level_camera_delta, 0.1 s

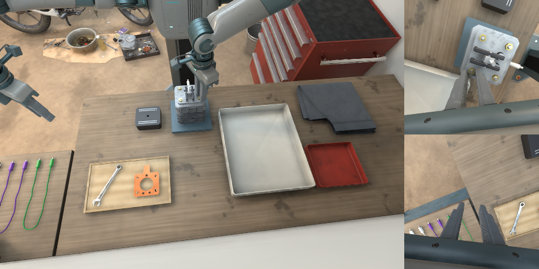R -514 586 355, 0 100 0, 91 0 -41, 33. L 9 627 471, 0 100 0, -53 0 85, 18. Base. Camera 813, 2 90 44, 100 -2 0

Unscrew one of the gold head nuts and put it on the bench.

R500500500500500500500 L501500496500574500500 B500500500
